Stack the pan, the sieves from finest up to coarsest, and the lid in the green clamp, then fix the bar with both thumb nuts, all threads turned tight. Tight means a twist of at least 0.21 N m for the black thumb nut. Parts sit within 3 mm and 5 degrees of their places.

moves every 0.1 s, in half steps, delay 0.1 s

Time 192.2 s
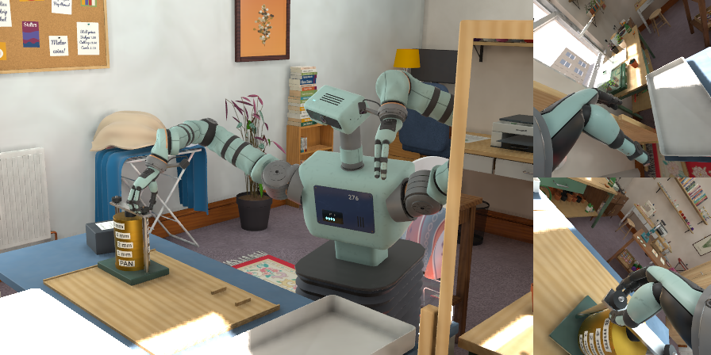C513 R413621687501600501436501424035t508516603i519563605m503565605e451583775 L563573603500600500529500596081t513510603i518411604m503410605e638563625

R500502502496414501500t502498500
R500500502496448501500t502500500
R502500502498482500500
R502500502
hold
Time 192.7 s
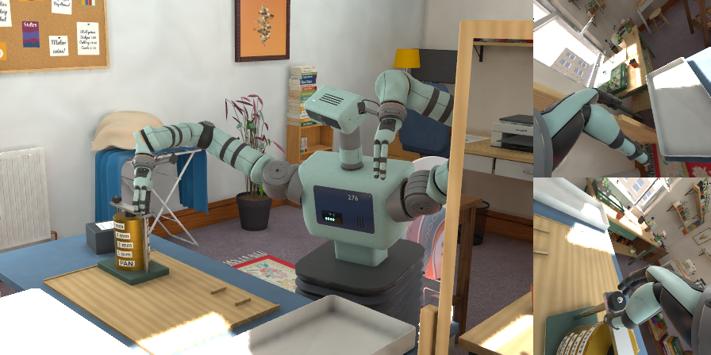C513 R413621687500600500489500401045t512511604i518568606m503568605e449586774 L563573603501600500529500596081t513510603i518411604m503410605e638563625

Rt500503500i500497499m500497500
R502502502502502500500t500505500i500495499m500495500
Ri500495500
R502500502500502500500t500508500i500495500m500498500
Rt500501500i500499500m500499500
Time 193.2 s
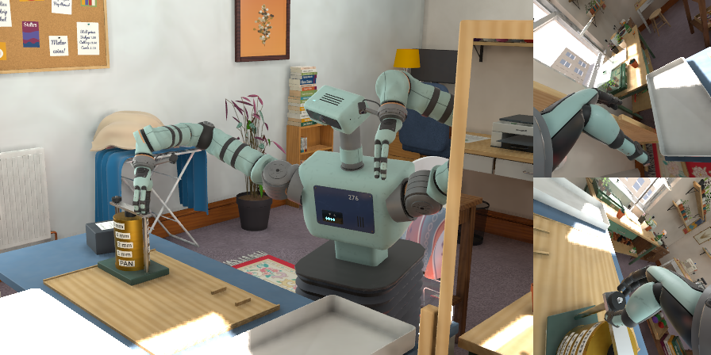C513 R413621687500600501488501401037t513515604i518564605m503564605e449586774 L563573603501600500529500596081t513510603i518411604m503410605e638563625

Rt500508499i500495499m500497499
Rt500498500i500501500m500499500
Rt500500501i500499500m500498500
Rt500498501i500495501m500494501
Rt500501500i500497500m500497500
Rt501510498i500495499m500498499
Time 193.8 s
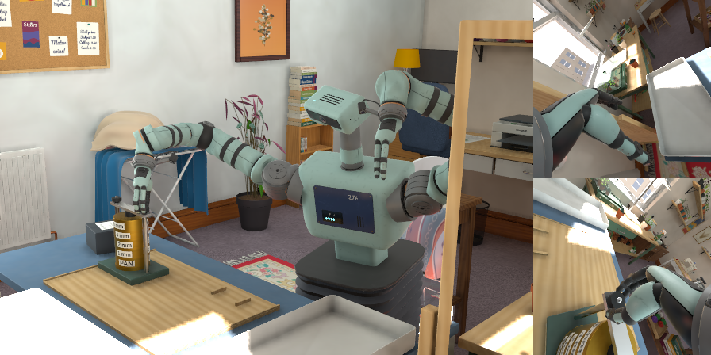C513 R413621687500600500487500401029t513518605i518559605m503559605e449586774 L563573603501600500529500596081t513510603i518411604m503410605e638563625

Rt502523494i499489497m500495498
Rt503532488i499481494m500491497
R504502501500502500500t504532487i499480493m500491497
R504502499500514500500i499479492m500491497
R504502499500528500500t504524491i500483494m501493498
R502502502500550500500t505525490
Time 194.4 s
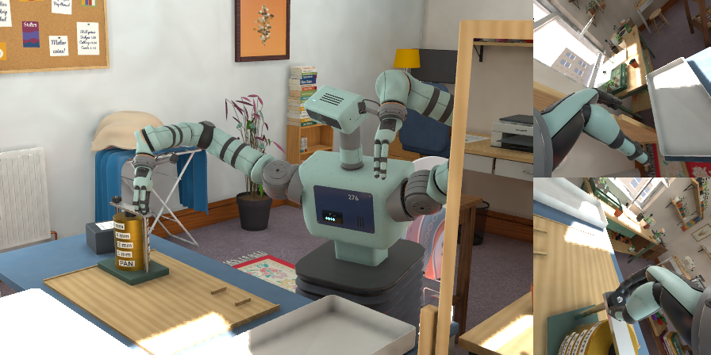C513 R413621687500600500483500402021t511523604i517557605m503556604e449586774 L563573603501600500529500596081t513510603i518411604m503410605e638563625

R502502502500572500500t507529488i500482493m501492497
R502502502500580502500t510532486i498480492m500490496
R500502502500574502500i497482493
R497500505498548500500t513531487m499487496
Rt515531486i497485494m499487495
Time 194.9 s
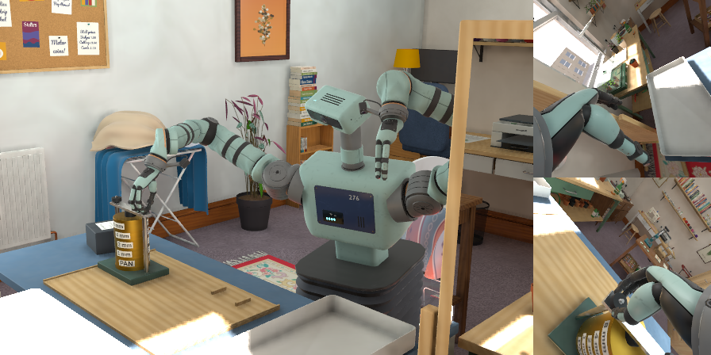C513 R414621686500600501430501429019t505524603i520553604m504558605e451584774 L564573603500600500529500596081t513510603i518411604m503410605e638563625

hold
R497502509t517532486
Rt513525492i499488496m500490497
R496502509502492500500t504509498i500496499m500497499
R497502509502482500500t498500500i500501500m500501500
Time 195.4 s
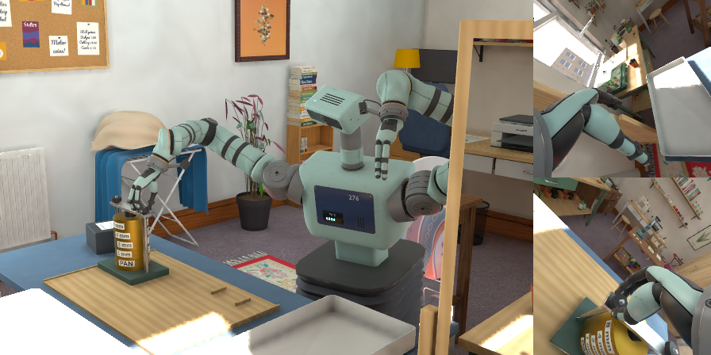C513 R414621686500600500425500434020t507523604i518553604m503558605e451584774 L563573603500600500529500596081t513510603i518411604m503410605e638563625

R497502507500474500500t498499500
R497502507500468500500t498498500i499501500m500502500
R499502506500462500500t499498499i500502500m500502500
R499504504500458500500t500494499i500505500m500506500
R501502504500456500500t504489500i499512500m500510500
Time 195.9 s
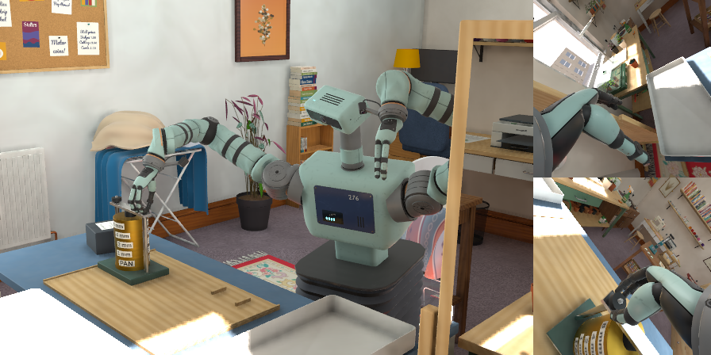C513 R413621687500600500445500417026t506520604i519557605m503560605e452583775 L563573603500600500529500596081t513510603i518411604m503410605e638563625

R503502504500458500500t505491501i499513500m500507500
R502502502500474500500t505495501i499507500m500503500
Rt504499500i500501500
hold
hold
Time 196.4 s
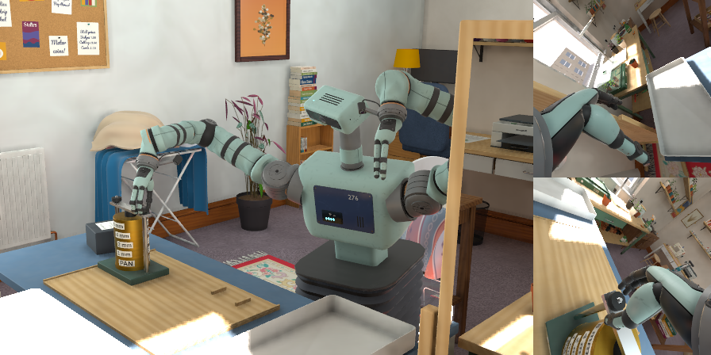C513 R413621687500600501470501405045t512511604i518568605m503568605e450584775 L563573603501600500529500596081t513510603i518411604m503410605e638563625

R503502504498500500500t501505500i500495500m500495500
R503502504498498498500
Rt500501500i500499500m500498500
Rt500508499i499495499m500498499
Rt500501500i500499500m500499500
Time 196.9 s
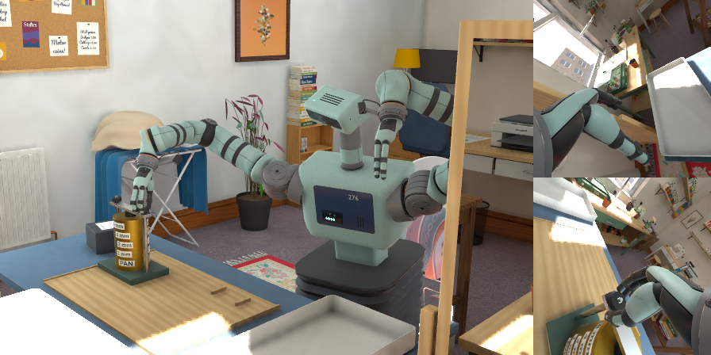C513 R413621687501600500471500404038t513514604i518564605m503564605e451584775 L563573603501600500529500596081t513510603i518411604m503410605e638563625

Rt501507500i500495500m500497500
Rt500500501i500500501m500499501
Rt500505500i500494500m500494500
Ri500496500m500490500
Rt500504500i500495500m500495500
Rt500499500i500501500m500495500
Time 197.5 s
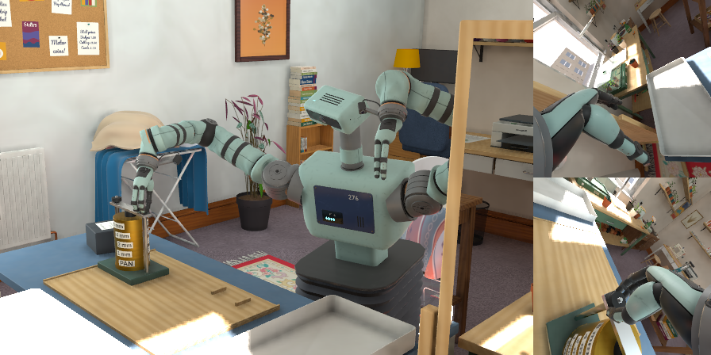C513 R413621687501600500471500404025t513520604i518558605m503557605e451584775 L563573603501600500529500596081t513510603i518411604m503410605e638563625

Rt501511497i500493498m500497498
Rt502524492i499485495m501493497
Rt503529489i499482494m501492496
R502500502500502502500t502527490
R502500502500514502500t502524492i499485495
R502500502500528500500t501523492m500492497
R502500502500548500500t502527490i499483495m500490497
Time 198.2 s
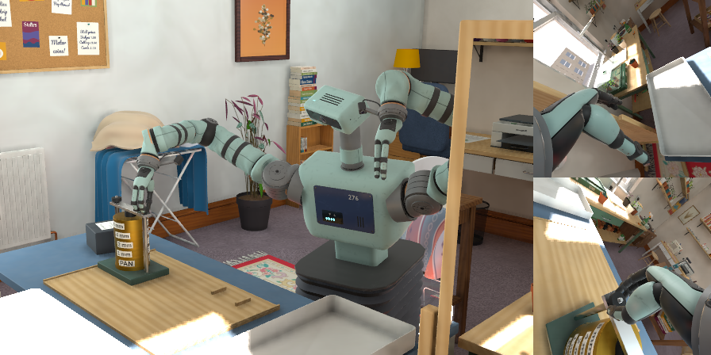C513 R413621687500600500464500407021t513522604i518556605m504556605e451584775 L563573603501600500529500596081t513510603i518411604m503410605e638563625

R502502502500566500500t502522492i499487496m500492497
R501502504500572500500t505525491i499485495m500490496
R499502504500568500500t509528489i499484494m500488495
R497502507500544502500t512530487i499483493m500485494
Rt514530487i499485494
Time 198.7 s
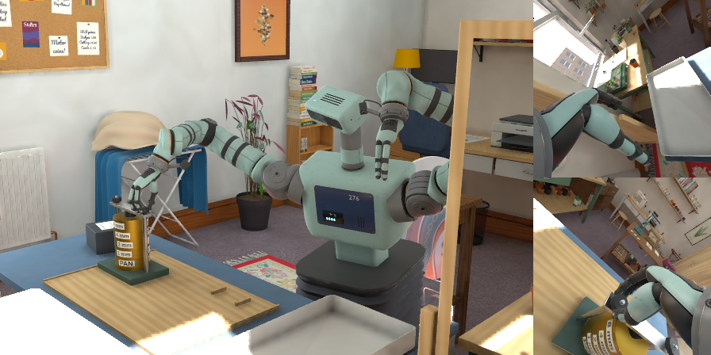C513 R414621686501600500419500441019t504523603i518552604m503558606e450584773 L564573602500600500529500596081t513510603i518411604m503410605e638563625

Rt516531487
hold
R498502511500500500500t513524492i498490496m500488496
R498502511500492500500t504508499i499496499m500496499
R498502511500484500500t499500500i500501500m500501500
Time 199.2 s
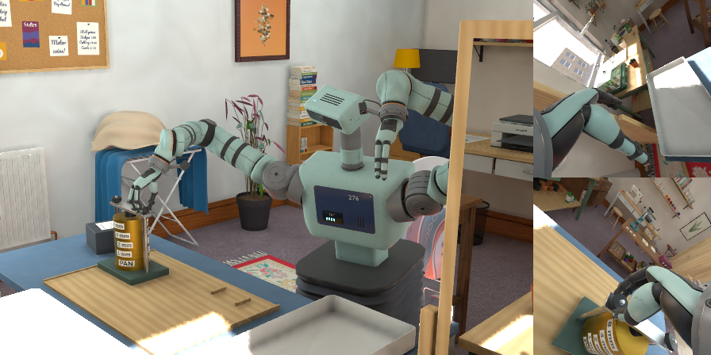C513 R414621686500600499419500442019t504523603i519552604m504558606e450584773 L563573603500600500529500596081t513510603i518411604m503410605e638563625

R498502511500474500500t500499500i500501500
R497502509502468500500t500499500i500501500m500502500
R497502507502464500500t500498500i500501500m500502500
R499502504500464500500t501494500i499505500m500505500
R499502504498464500500t505488500i499512500m500509500
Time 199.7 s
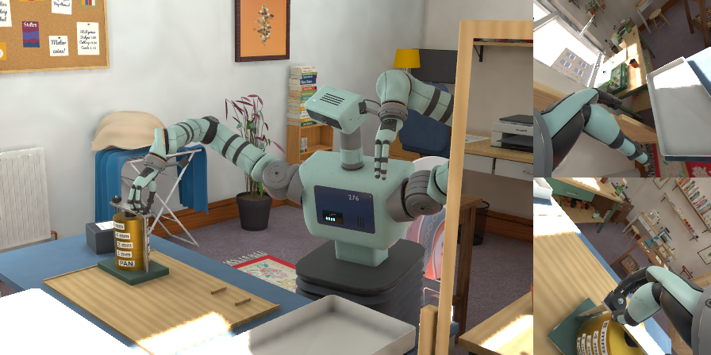C513 R413621687501600500438500422026t505520604i520556605m504561606e452582775 L563573603500600500529500596081t513510603i518411604m503410605e638563625

R501502504498466500500t506490501i498514500m500506500
R503502504500478500500t506495500i498509500m500503499
Rt504499500i499503500
Ri500499500
hold
Rt501504500i500497500m500497500
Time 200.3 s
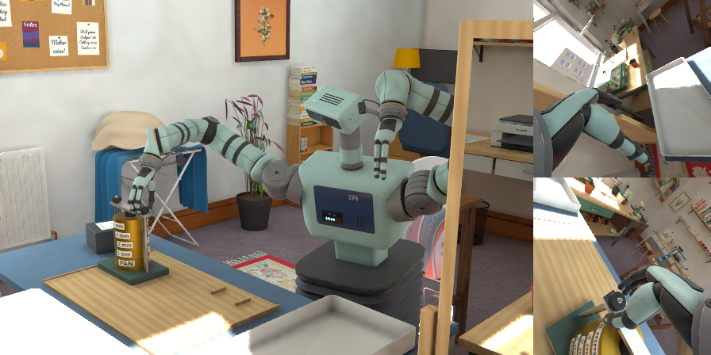C513 R413621687501600500455500411045t512511604i518568605m504568605e452583776 L563573603501600500529500596081t513510603i518411604m503410605e638563625

R502502502500500502500t501505500i500495500m500495500
Rt500501500i500499500m499500500
R502502502t501509500i500494500m500498500
Rt500501500i500498500m500498500
Rt501508499i500494499
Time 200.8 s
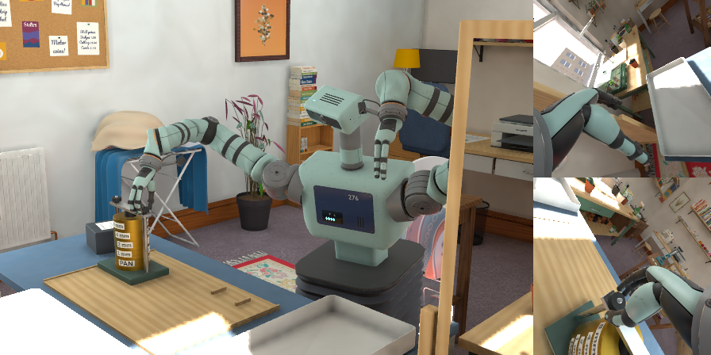C513 R413621687500600500455500411035t513517604i518563605m503565605e452583775 L563573603501600500529500596081t513510603i518411604m503410605e638563625

Rt501519495i499488497m500492498
Rt500500501i500498500m500498500
Rt499496501i500501501m500494500
Ri500504501m500497501
hold
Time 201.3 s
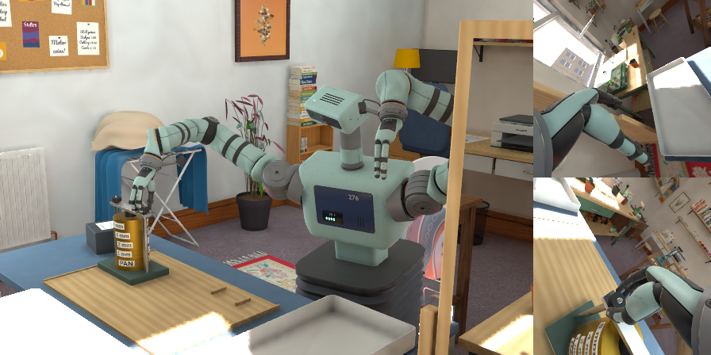C513 R413621687500600500455500411027t513519604i518559605m503558605e452583775 L563573603500600500529500596081t513510603i518411604m503410605e638563625

Rm500496500
Rt500502500i500499500m500501500
Rt501514497i500491499m500497499
Rt502526492i500484496m500493497
Rt503527490i499483494m500491496
Rt502526490i499486495m500490496
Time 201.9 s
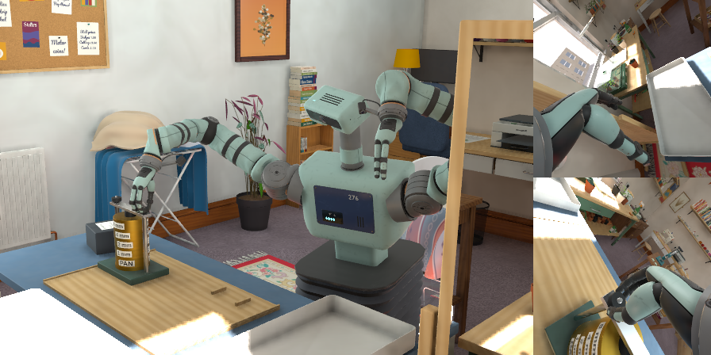C513 R413621687500600500455500411022t513522604i518556605m503556605e452583775 L563573603500600500529500596081t513510603i518411604m503410605e638563625

R502502502500502500500t502526490i499485495m501489496
R500500502500514500500t502529488i500483494m501488496
R500500502500528500500t503530488i499482494e493508497
R502502502500548500500t503530487
R503502504500564500500i498483494m500487495
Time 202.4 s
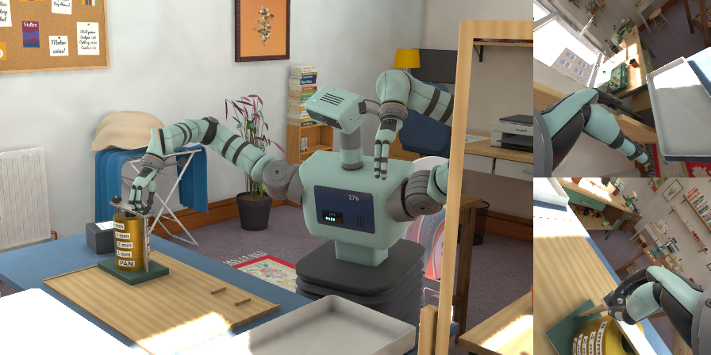C513 R413621686500600500441500419021t511522604i518555604m504556605e452583775 L563573603500600500529500596081t513510603i518411604m503410605e638563625

R501502504500572500500
R499502506500570502500t511530488i499484494m500485494
R497502509500544502500
Rt518530487i499487494m501483493
hold
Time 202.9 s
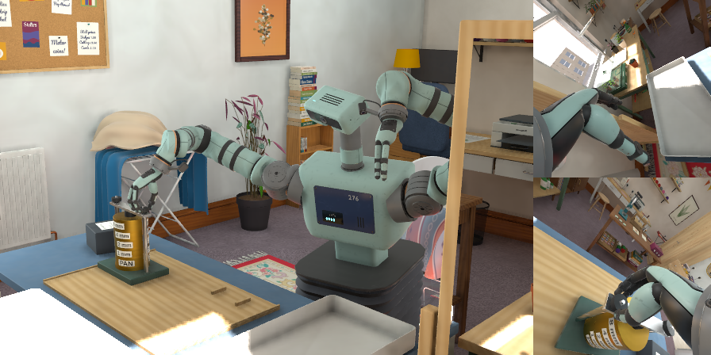C513 R413621686500600500409500458019t502523603i519552604m503557606e446589770 L563573602500600500529500596081t513510603i518411604m503410605e638563625

R500502510500504500500t520530488i498488495
hold
Rt520530487i497487495
R499500508502500500500t514523492i498489496m500487495
R499500508502492500500t506508499i499496499m500495499
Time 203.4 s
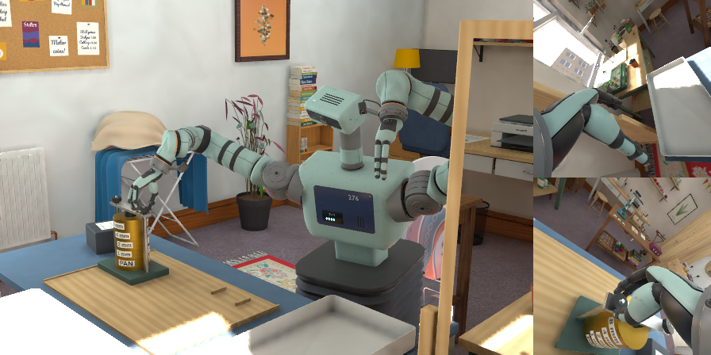C513 R413621686500600500409500458019t504524603i520552604m504558606e446589770 L563573603500600500529500596081t513510603i518411604m503410605e638563625

R499502508500482500500t499500500i500501500m500501500
R499502508500474500500t499499500
R499502508500468500500t499499500i500502500m500502500
R499502506500464500500t500498500i500502500m500502500
R501502506500464500500t501494500i499506500m500505500
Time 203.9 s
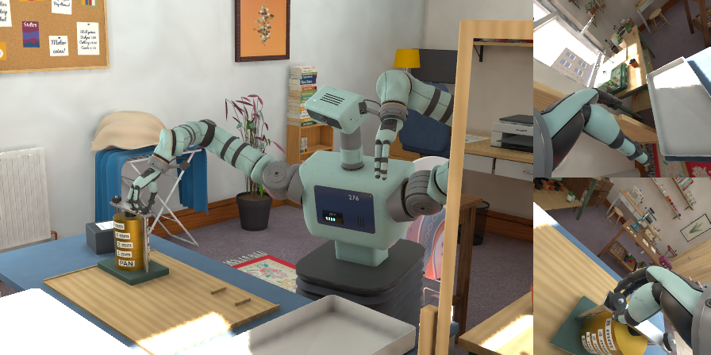C513 R413621686500600500421500439024t503521603i521555605m503560606e449585773 L563573603500600500529500596081t513510603i518411604m503410605e638563625

R501502504500464500500t506488500i500513500m500510499
R500502502500466500500t507490500i497515500m500507499
R502502502498478500500t507495501i497509501
Ri498501501
Rm500499500
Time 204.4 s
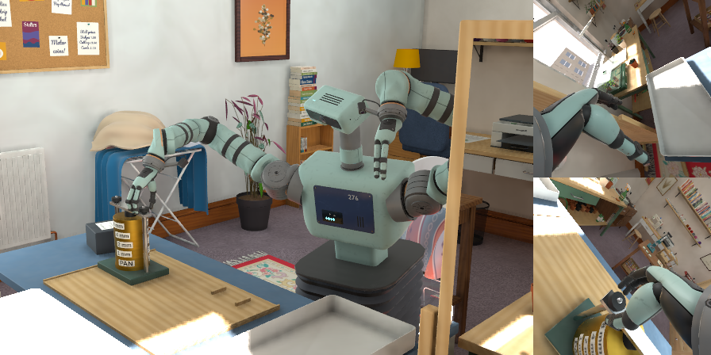C513 R413621687500600500440500420046t510510604i518570605m503568605e452582775 L563573603501600500529500596081t513510603i518411604m503410605e638563625

Rt501500500i500498500
Rt501504500i500498500m500498500
Rt501505500i500495500m500495500
R503500504502500498500t501504500i499497500m500499500
Rt501514498i499490498m500495499
R503502504t500502500i500498500m500499500
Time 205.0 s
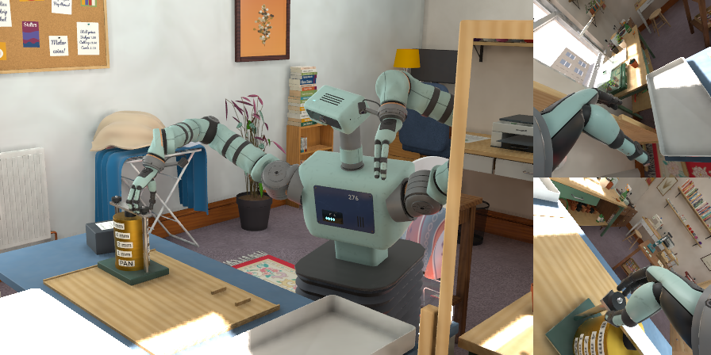C513 R413621687500600500440500420037t512515604i518564606m503565605e452582775 L563573603501600500529500596081t513510603i518411604m503410605e638563625

Rt501512498i500491498m500495499
Rt500495501i500503501m500500501
Rt500497501i500501501m500498501
Rm500494501
Rt500501500i500499500m500497500
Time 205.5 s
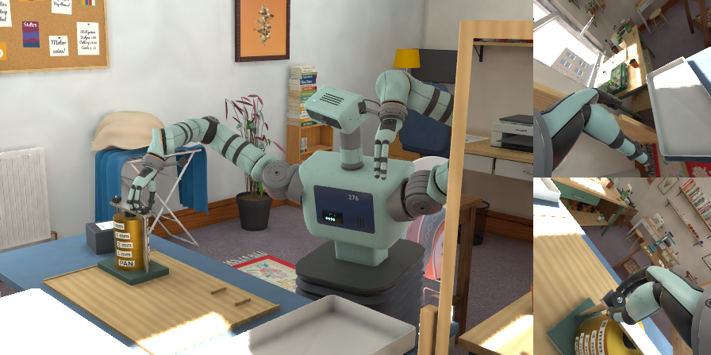C513 R413621687501600500440501420030t513519604i518561605m503562605e452582775 L563573603500600500529500596081t513510603i518411604m503410605e638563625

Rt501515497i500490498m500496499
Rt502528491i499482495m500493497
Rt503533486i499478492m500490496
Rt503530487
R500500502500512502500t504530487i500478492m501489496
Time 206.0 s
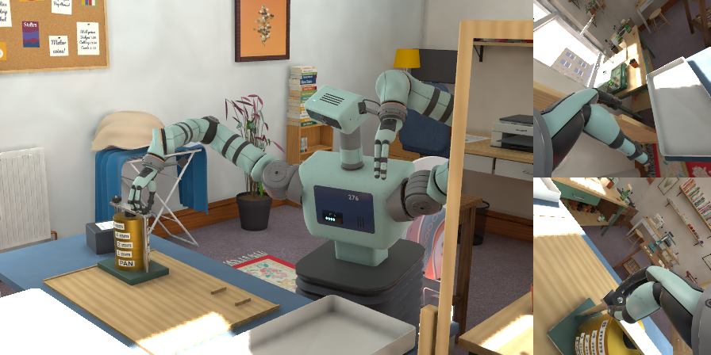C513 R413621687501600500440501420021t513524604i517557605m503558605e452582775 L563573603500600500529500596081t513510603i518411604m503410605e638563625

R500500502500530502500
R500502502500550500500i499479492
R502502502500564500500t505531486i497481493
R503502504500572500500
R501502504498570500500t510528488i496483493m500490496
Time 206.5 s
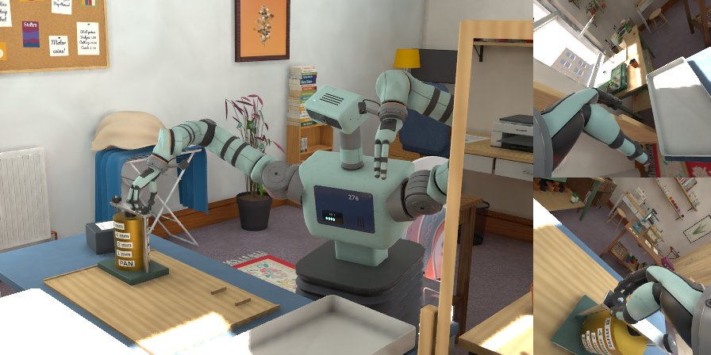C513 R413621687501600501416501445020t508524604i521555605m504558605e449585772 L563573603500600500529500596081t513510603i518411604m503410605e638563625

R499500506498544502500t514530486i496482492m500488495
Rt516530487
Rt518530486m500489496
Rt519531486i497482493
Rt514524491i497486495m500492497
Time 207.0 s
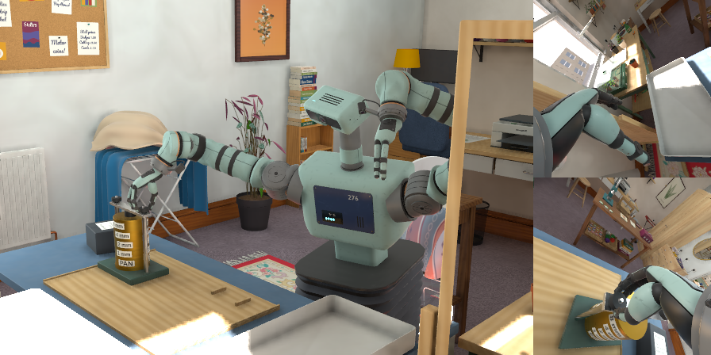C513 R413621686500600500403500475018t503525603i520554604m504557605e442595766 L563573603501600500529500596081t513510603i518411604m503410605e638563625

Rt505508499i499495499m500497499
R501498506t500499500i501500500m500501500
Rt500499500i501501500m500501500
Rt500499500i500502500m500502500
Rt500498500i500502500m500502500
R503498504t502493500i500505500m500506500
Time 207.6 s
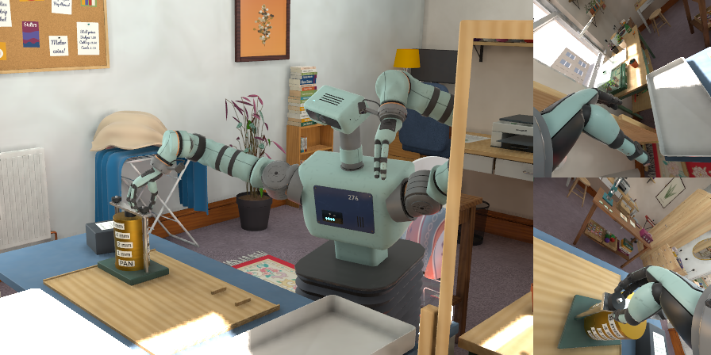C513 R413621687500600500403500475023t503523603i520557605m504559605e442595766 L563573603501600500529500596081t513510603i518411604m503410605e638563625

R503482504t505488501i499513500m500511500
R503462506t507484501i498517500m500516500
R513444514t507486501i498514500m500513500
R527434526i499507500m500507500
R544438543t503496500m500501500
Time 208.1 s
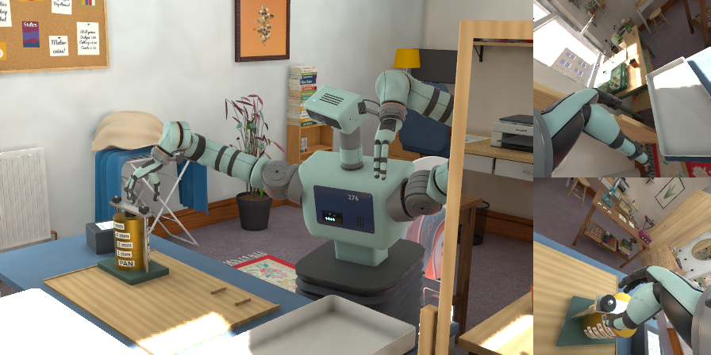C513 R414612688500600500403500475054t509507604i518574605m504574605e442594765 L563573603501600500529500596081t513510603i518411604m503410605e638563625

R557452557
R560462560t501499500
R555466557e542464541
R542476543e529480527
R528488530502500498500
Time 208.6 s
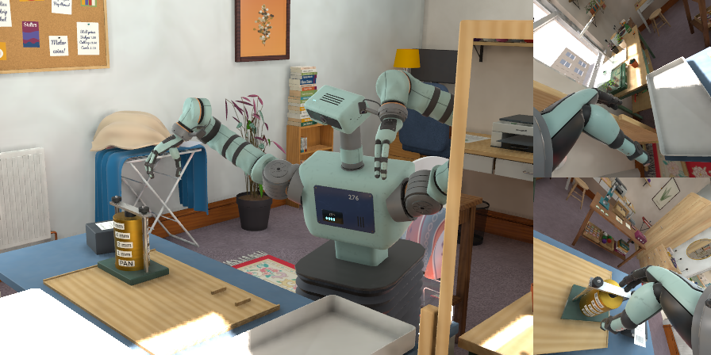C513 R428598700499600500403499475060t512503605i518576605m504575605e453582777 L563573603500600500529500596081t513510603i518411604m503410605e638563625

R513496518
hold
hold
hold
hold
hold
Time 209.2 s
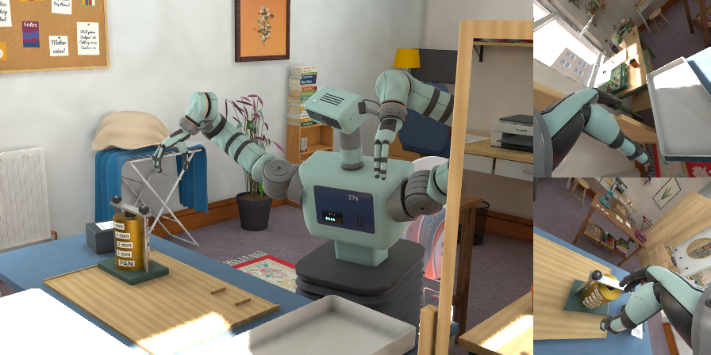C513 R431596704501600500403501475061t512503605i518576605m504575605e457580780 L563573603501600500529500596081t513510603i518411604m503410605e638563625

R499506506
hold
hold
hold
hold
hold
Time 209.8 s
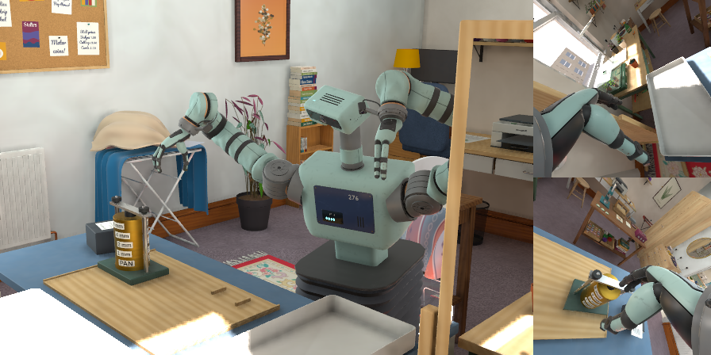C513 R431596704501600500403501475061t512503605i518576605m504575605e457580781 L563573603501600500529500596081t513510603i518411604m503410605e638563625

hold
hold
hold
hold
hold
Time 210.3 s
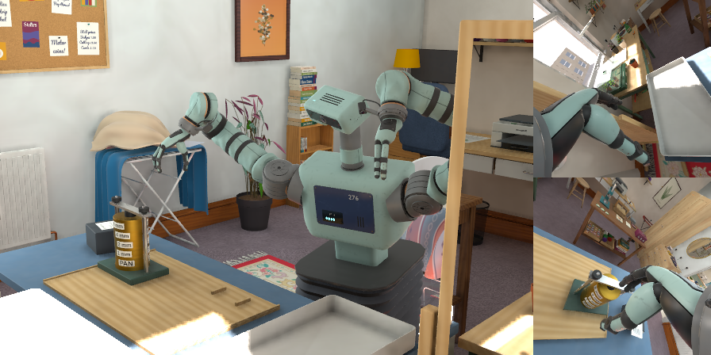C513 R431596704501600500403501475061t512503605i518576605m504575605e457580781 L563573603501600500529500596081t513510603i518411604m503410605e638563625

done
